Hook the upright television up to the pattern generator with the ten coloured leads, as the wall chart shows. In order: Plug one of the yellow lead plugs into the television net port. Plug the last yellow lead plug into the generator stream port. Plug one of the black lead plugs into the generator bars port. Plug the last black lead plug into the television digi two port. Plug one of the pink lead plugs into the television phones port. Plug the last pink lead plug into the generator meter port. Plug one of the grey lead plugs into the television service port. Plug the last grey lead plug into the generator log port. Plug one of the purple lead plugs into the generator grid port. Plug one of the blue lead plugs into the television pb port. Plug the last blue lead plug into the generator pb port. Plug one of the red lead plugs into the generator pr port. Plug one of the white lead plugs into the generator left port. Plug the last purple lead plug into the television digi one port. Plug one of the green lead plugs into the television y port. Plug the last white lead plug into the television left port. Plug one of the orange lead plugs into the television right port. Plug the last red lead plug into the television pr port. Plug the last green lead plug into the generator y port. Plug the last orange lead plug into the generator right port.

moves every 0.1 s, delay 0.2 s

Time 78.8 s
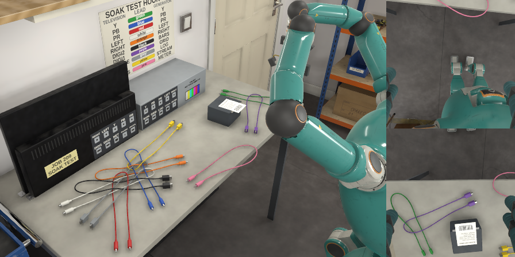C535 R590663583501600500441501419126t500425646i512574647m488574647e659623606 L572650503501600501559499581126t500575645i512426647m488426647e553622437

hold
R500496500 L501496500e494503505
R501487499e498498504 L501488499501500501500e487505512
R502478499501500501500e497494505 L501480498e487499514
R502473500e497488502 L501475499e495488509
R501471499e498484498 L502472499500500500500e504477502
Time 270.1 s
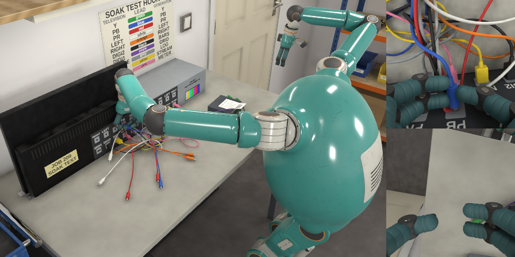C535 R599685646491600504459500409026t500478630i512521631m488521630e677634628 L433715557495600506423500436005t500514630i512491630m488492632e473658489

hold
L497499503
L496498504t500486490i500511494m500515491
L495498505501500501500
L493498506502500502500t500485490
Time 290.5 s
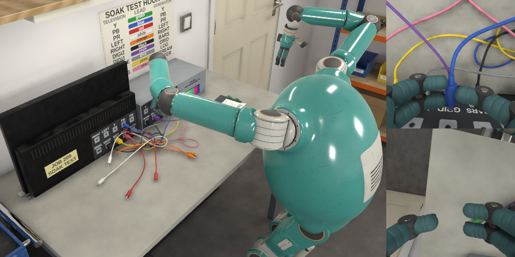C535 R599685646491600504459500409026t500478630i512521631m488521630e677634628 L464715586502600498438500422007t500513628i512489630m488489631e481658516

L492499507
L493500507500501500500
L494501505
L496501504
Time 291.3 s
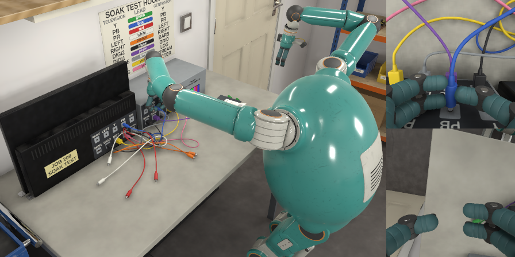C535 R599685646491600504459500409026t500478630i512521631m488521630e677634628 L459715591501600499436500423007t500513628i512489630m488489631e485658522

Lt500491495i500509495m500508495
Lt500489494i500510495m500509495
Li500510494
hold
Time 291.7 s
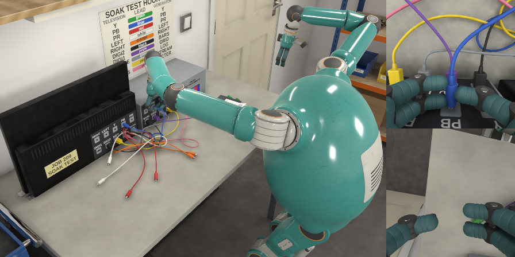C535 R599685646491600504459500409026t500478630i512521631m488521630e677634628 L459715591501600499436500423006t500513628i512489630m488489631e485658523

L498499502t500488493i500511494m500510494
L497499503
L495499504
L494500505
L494500505
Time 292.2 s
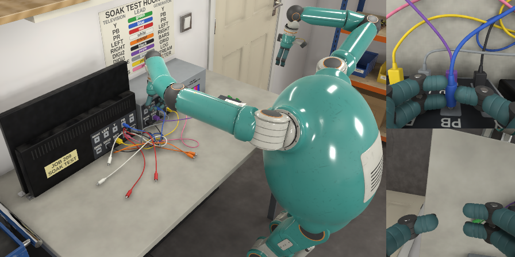C535 R599685646491600504459500409026t500478630i512521631m488521630e677634628 L459715591501600499436499423006t500512628i512489630m488489631e486658524

L493500506
L492500507
L491500507
L491500507
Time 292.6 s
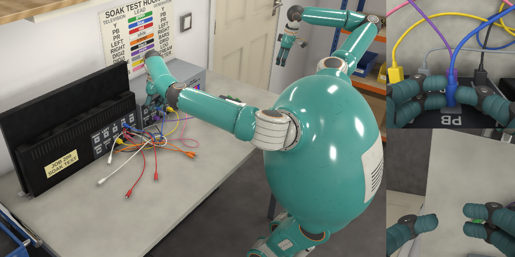C535 R599685646491599504459500409026t500478630i512521631m488521630e677634628 L458715592501600498436499423006t500512628i512489630m488489630e487658525

hold
hold
L496500503
L499499501t500491495i500509496m500508496
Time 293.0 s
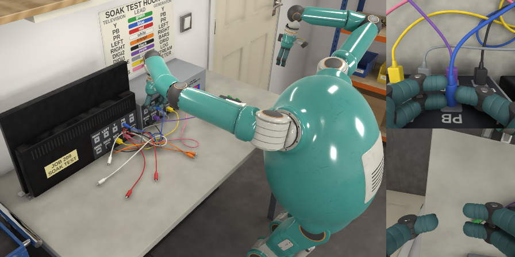C535 R599685645491599504459500409026t500478630i512521631m488521630e677634628 L458715592500600499434500425006t500512628i512489630m488490630e487658525

L500499501t500497499i500503499m500503499
Lt500501500i500499500m500499500
Lt500502500i500498500m500498500
Lt500503499i500497499m500496499
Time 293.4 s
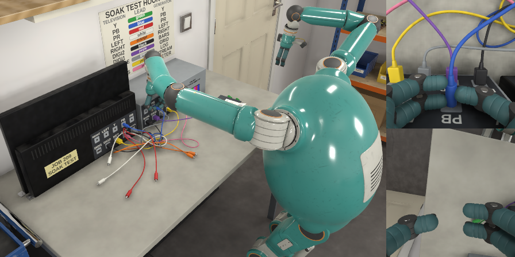C535 R599685646491600504459500409026t500478630i512521631m488521630e677634628 L458715592500600499435500424007t500513629i512489631m488489631e486658523

Lt500504499i500496499m500495499
Lt500504500i500496500m500493500
Lt500502501m500493500
Lm500493500
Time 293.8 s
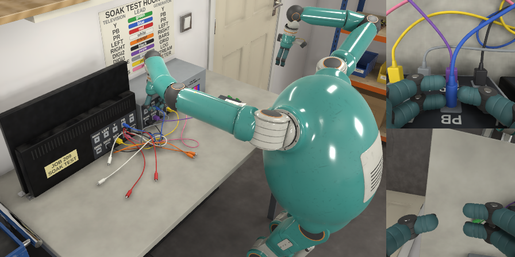C535 R599685646491600504459500409026t500478630i512521631m488521630e677634628 L458715592500600499435499424014t500517628i512485630m488487630e486658524

Li500499500m500494501
L500500501501499500500m500495501
L501501499505499505500
L502502497508499509500m500496501e482497469
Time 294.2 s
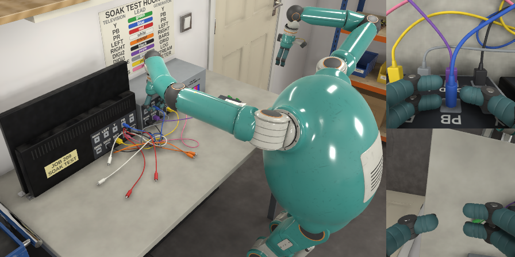C535 R599685646491600504459500409026t500478630i512521631m488521630e677634628 L458715592500600499435500424019t500519629i512483631m488482630e485658523

L502502496506499507500m500498501
Lm500502500
Lm500503500
Lt500497500i500503500m500503500
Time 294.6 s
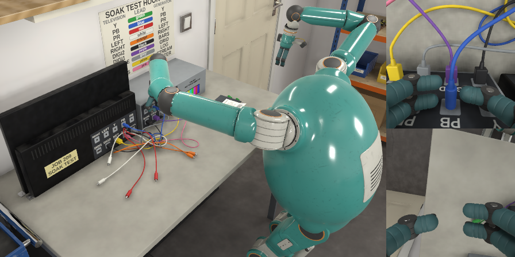C535 R599685646491600504459500409026t500478630i512521631m488521630e677634628 L458715591490599508436500423021t500518629i512483631m488479631e480657514

Lt500496500i500505500m500505500
Lm500505500
Lt500497500i500505500m500505500
Lt500497500i500505500m500505500
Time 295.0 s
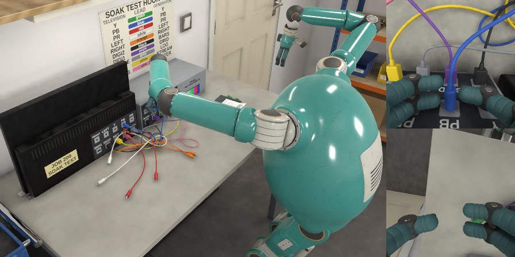C535 R599685646491600504459500409026t500478630i512521631m488521630e677634628 L458716591491599507436500423014t500516629i512486631m488483631e480657514

Lt500497500i500505500m500505500
Lt500502500i500505500m500500499
Lt500497498i500503498m500504498
L500500500t500490494i500508495m500509495
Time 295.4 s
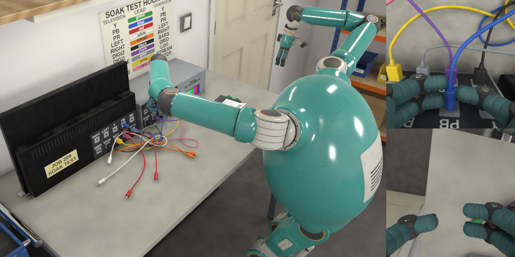C535 R599685646491600504459500409026t500478630i512521631m488521630e677634628 L459716591491599507436500423008t500514630i512490631m488487631e480657514

Lt500485491i500511493m500513494
Lm500512494
L499499501499501499500
L497499502498501498500
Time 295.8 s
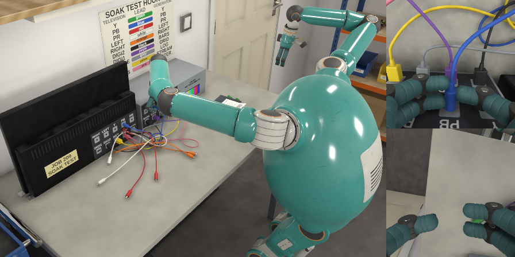C535 R599685646491600504459500409026t500478630i512521631m488521630e677634628 L458716591491599507436500423005t500513629i512492630m488489630e480658514

L496499503499501498500
L495499504499501499500
L494500505
L493500505
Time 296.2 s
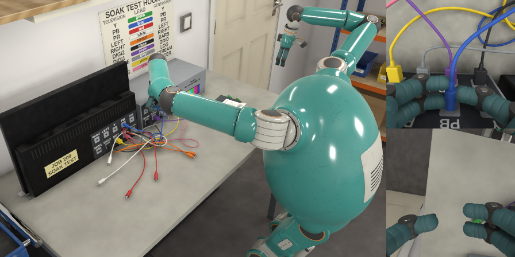C535 R599685646491600504459500409026t500478630i512521631m488521630e677634628 L458715591494600505435500424005t500512628i512492630m488489630e482658517

hold
hold
L497499502
L500500500
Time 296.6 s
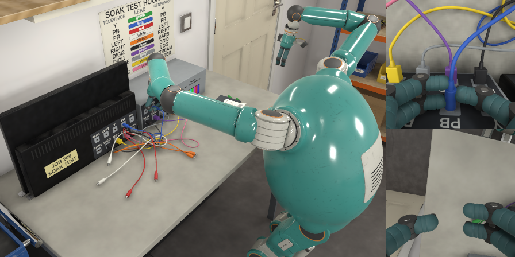C535 R599685646491599504459500409026t500478630i512521631m488521630e677634628 L458716591494600505434499424005t500512628i512492630m488489630e482658518

L500500500t500491495i500507496m500508496
L500500500500500499500t500498499i500499499m500501499
Lt500504501i500494500m500496500
L500500501t500504501i500493500m500496500
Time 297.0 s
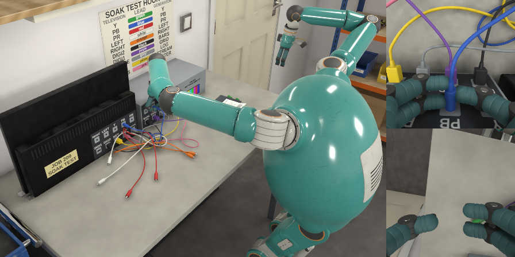C535 R599685646491600504459500409026t500478630i512521631m488521630e677634628 L458716591493600505435500424005t500513629i512491631m488489630e482658517

Lt500504501i500493500m500496500
Li500497500m500498500
Lt500501500
Lt500502500i500499500m500498500
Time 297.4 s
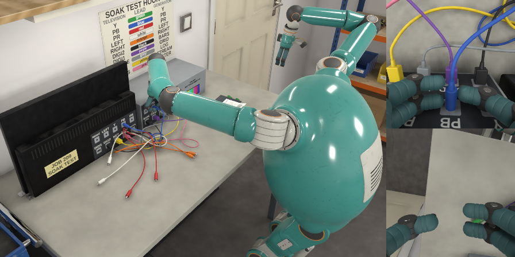C535 R599685646491600504459500409026t500478630i512521631m488521630e677634628 L458716591494600505435500424015t500517630i512484631m488484630e482658517

L500497500
L501493499t500504500i500496500m500496500
L508490493t500504500i500496500m500496500
L517489485500498500500
L520488478500486499500i500498500
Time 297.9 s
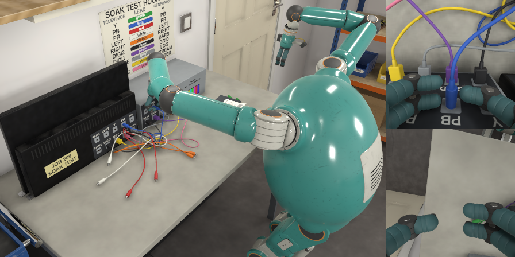C535 R599685646491600504459500409026t500478630i512521631m488521630e677634628 L459714591494600505435500424021t500520630i512482631m488481631e481657515

L519487475499474498500
L514487474499466498500e492489479
L509487474499462497500e494488479
L502487473499460497500e494490479
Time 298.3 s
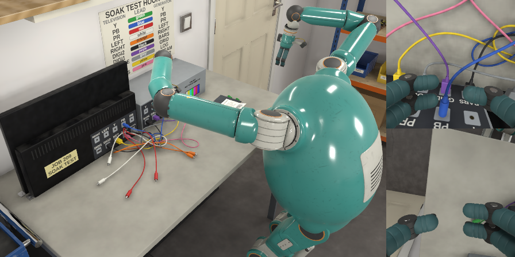C535 R599685646491600504459500409026t500478630i512521631m488521630e677634628 L467708582494600503456500410026t500522629i512479631m488479631e477653505

L497487473499461497500e495492479
L492490472499461497500e495494478
L488487474500460498500
L487490474500460498500
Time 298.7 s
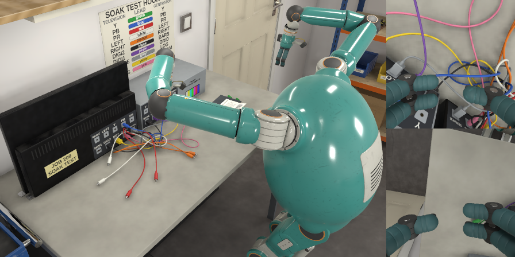C535 R599685646491600504459500409026t500478630i512521631m488521630e677634628 L468703570495600499512500401026t500522630i512479631m488479631e474649495

L485489475500460498500
L485489475501461497500
L485490475501461498500
L485490475501461498500e500491477
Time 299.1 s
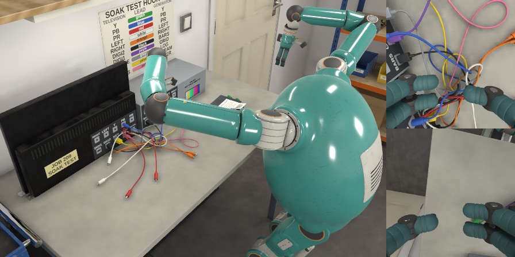C535 R599685646491600504459500409026t500478630i512521631m488521630e677634628 L462698559498600498565500424026t500522630i512479631m488479631e473647486

L485490475501461498500
L484489475501461499500
L485490475501463499500
L486490477501474499500
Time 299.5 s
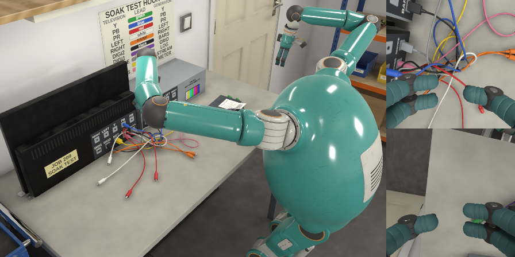C535 R599685646491600504459500409026t500478630i512521631m488521630e677634628 L456694548500600500596500472026t500522630i512479631m488479631e473644475

L488492480500485500500
L493495488
hold
L500500500500500500500
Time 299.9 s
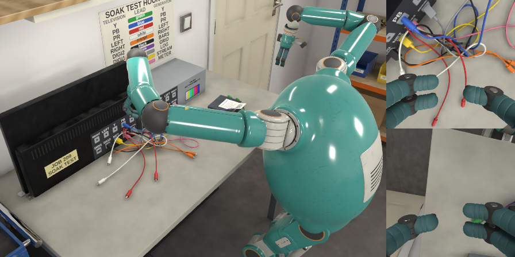C535 R599685646491600504459500409026t500478630i512521631m488521630e677634628 L450690539500600501600500506026t500522630i512479631m488479631e474643469

hold
hold
B500495500
B501486500
L501500502 B501479500
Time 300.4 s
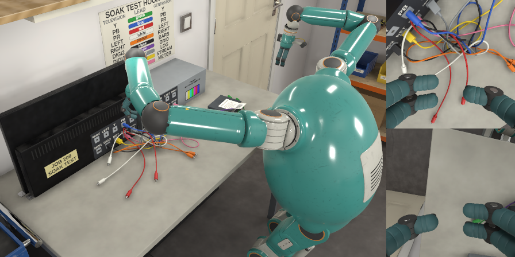C535 R599685646491600504459500409026t500478630i512521631m488521630e678634629 L450690538500600501600500507026t500522630i512479631m488479631e475643469

B502477499
B501480499
B501489500
hold
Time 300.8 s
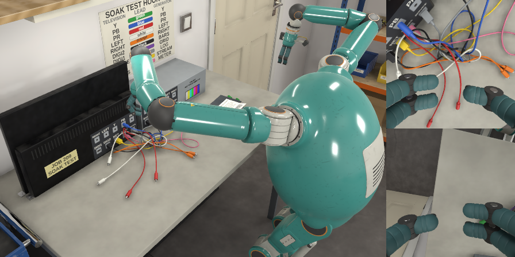C535 R604685654491600504459500409026t500478630i512521631m488521630e683634636 L455690546500600501600500506026t500522630i512479631m488479631e480643477

hold
hold
hold
hold
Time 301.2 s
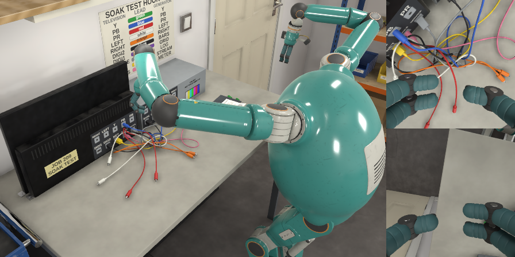C535 R604685654491600504459500409026t500478630i512521631m488521630e683634637 L456690547500600501600500507026t500522630i512479631m488479631e480643477

hold
hold
L502505488
L505509476
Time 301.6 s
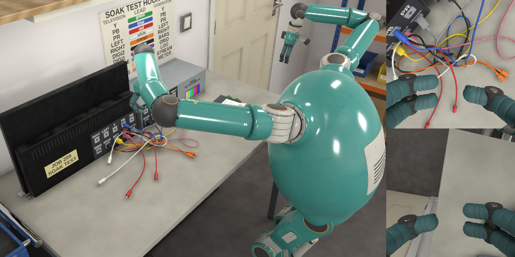C535 R605685654491600504459500409026t500478630i512521631m488521630e683634637 L456690547500600501600500506026t500522630i512479631m488479631e480643477

L507513464500499500500
L508516458
L509520451
L510522448500499500500
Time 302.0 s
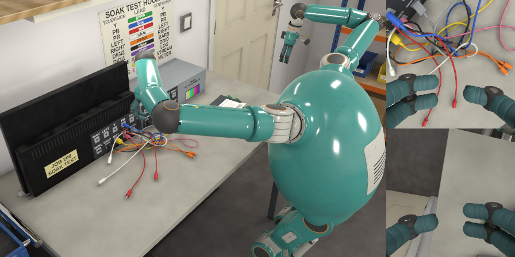C535 R605685654491600504459500409026t500478630i512521631m488521630e683634637 L458694536500600501600500507026t500522630i512479631m488479631e483643463

L510525448499499500500
L509527453
L507530465
L504532476500499500500
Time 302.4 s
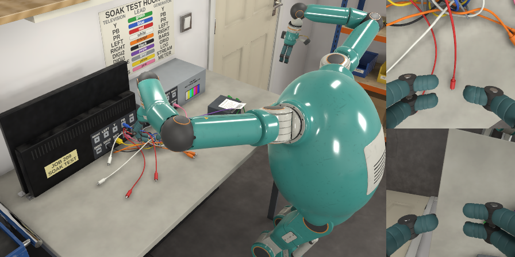C535 R605685654491600504459500409026t500478630i512521631m488521630e683634637 L463704514500600500600500508026t500522630i512479631m488479631e493642444

L502531487
L501526496
L500516500
hold
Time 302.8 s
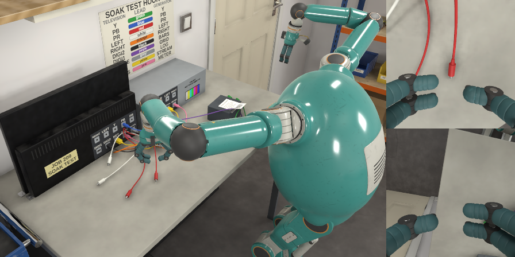C535 R605685654491600504459500409026t500478630i512521631m488521630e683634637 L465717505500600500600500509026t500522630i512479631m488479631e495642439

hold
hold
L500509501505501496500t500498500i500501500m500501500
L500519502510503493500t500496499i500503499m500503499
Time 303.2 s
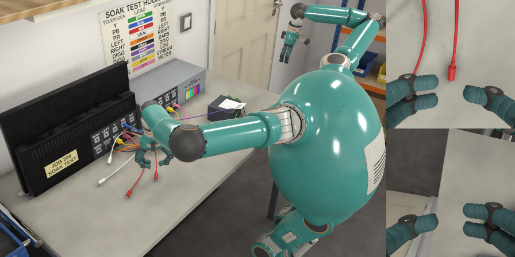C535 R605685654491600504459500409026t500478630i512521631m488521630e683634637 L465720505500600500600500509026t500522630i512479631m488479631e495643440

L500523502512503492500t500498500i500501500m500501500
L500522502511502493500t500497499i500503499m500502499
L500519501507501496500t500494497i500504498m500504498
L500516501t500501500i500501500m500501500
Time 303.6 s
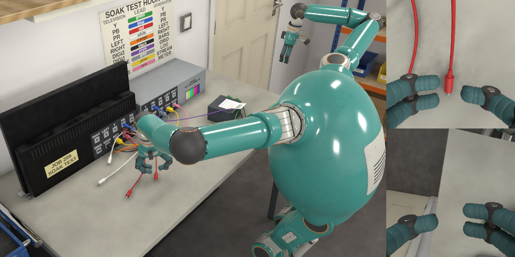C535 R605685654491600504459500409026t500478630i512521631m488521630e683634637 L465729506511598515599488504022t500519629i512481630m488480630e495644438

L500513500t500499500i500502500m500503500
L500509500t500502501i500500501m500499501
Lt500497499i500502499m500502499
Lt500501501i500499501m500499501
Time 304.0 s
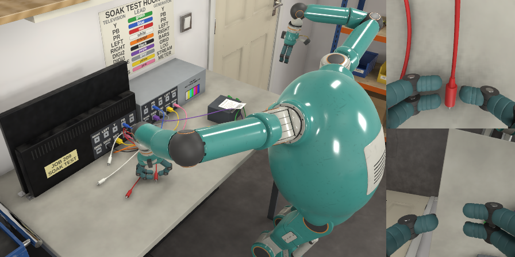C535 R605685654491600504459500409026t500478630i512521631m488521630e683634637 L465734506512598518599487504017t500518628i512483630m488483630e494646439

L500500500t500497501i500503501m500503501
Lt500497501i500504501m500504501
Lt500496500
Lt500496500i500505500m500505500
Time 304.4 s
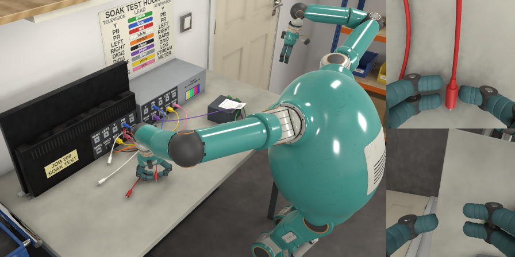C535 R605685654491600504459500409026t500478630i512521631m488521630e683634637 L465734506512598518599487504013t500515629i512485631m488485630e494646439

Lt500501500i500505500m500505500
Li500501500m500501500
Lt500498498i500502498m500501499
Lt500493496i500503497m500502498
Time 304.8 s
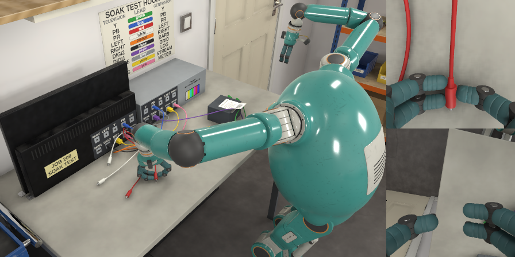C535 R605685654491600504459500409026t500478630i512521631m488521630e683634637 L465734506512598518599487504009t500515630i512489631m488488631e494646439

Lt500492496i500504497m500504497
hold
Lt500494497i500505497m500506497
Li500506498
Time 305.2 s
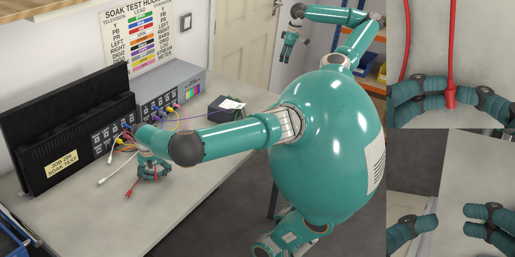C535 R605685654491600504459500409026t500478630i512521631m488521630e683634637 L465734506512598518599487504007t500513628i512489630m488488630e494646439

Lt500494497
L500498500t500492496i500507497m500507497
L500490500t500489494i500509495m500509496
L500480500500501500500
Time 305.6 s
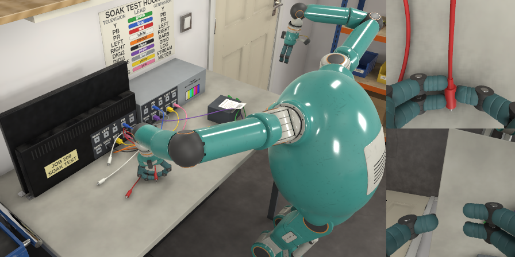C535 R605685654491600504459500409026t500478630i512521631m488521630e683634637 L465734506512598518599487504006t500513628i512489630m488489630e494646439

L500471499500506500500t500489494i500510495m500510495
L501463500499513500500
L502457505498524500500
L503454513497533501500e491495515
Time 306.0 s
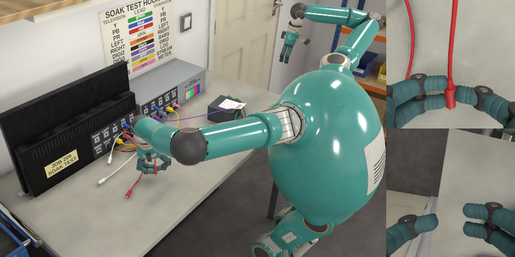C535 R605685654491600504459500409026t500478630i512521631m488521630e683634637 L466723506514598516599487495005t500512628i512490630m488489630e496643438

L505460526496538501500
L508470538496538501500
L511484546496539502500
L511494550497538503500
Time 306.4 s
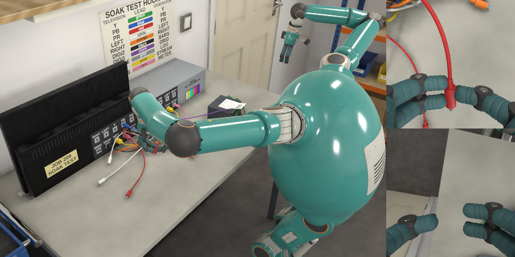C535 R605685654491600504459500409026t500478630i512521631m488521630e683634637 L468706516518598503583486446005t500512628i512490630m488489630e489643448

L511498553497538503500
L511500553498539503500
L511500552499538503500
L511500552499538504500e494503557
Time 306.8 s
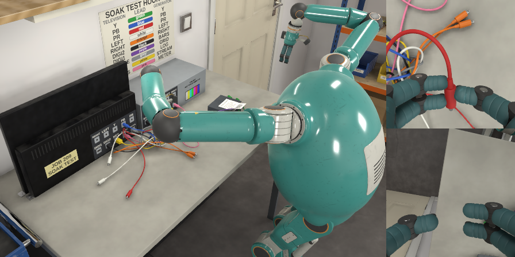C535 R605685655491600504459500409026t500478630i512521631m488521630e683634637 L472704538512599489541485410005t500512628i512490630m488489630e480649472

L511500552499538505500e499500555
L511501552500538504500e503501552
L511501552501538504500
L510502552501539504500
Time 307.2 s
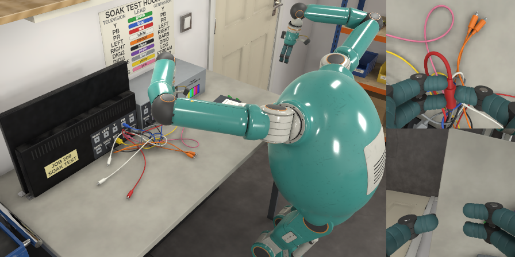C535 R605685655491600504459500409026t500478630i512521631m488521630e683634637 L475704560500599484487484402005t500512628i512490630m488489630e479650496

L508504551502537504500
L504507548502533503500
L498512540502521502500
L493517533501510502500
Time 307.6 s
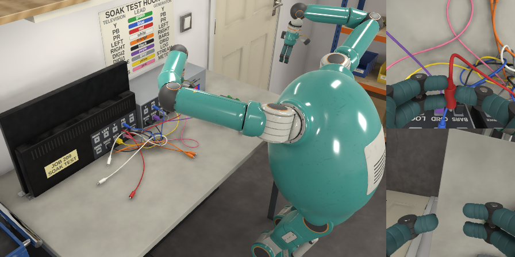C535 R605685655491600504459500409026t500478630i512521631m488521630e683634637 L478706582488599489439484422005t500512628i512490630m488489630e483652515

L489520522501503501500
L489518514
L492511506
hold
